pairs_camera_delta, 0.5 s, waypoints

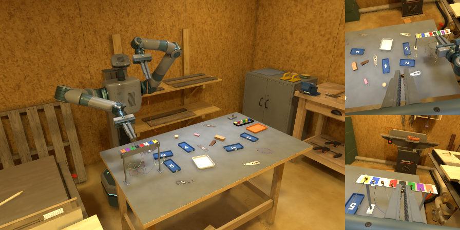R -228 132 1426, 47 67 -57, -86 22 -46, 9. L -163 -250 1653, 31 94 -14, -86 22 -46, 9. Base. Camera 909, -3 -92 -39

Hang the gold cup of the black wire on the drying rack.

R: position x=+11 y=+16 z=-14 grip=-3 | L: position x=+0 y=+0 z=+0 grip=-3 | base forward=+0 left=+0 turn_left=+0.0
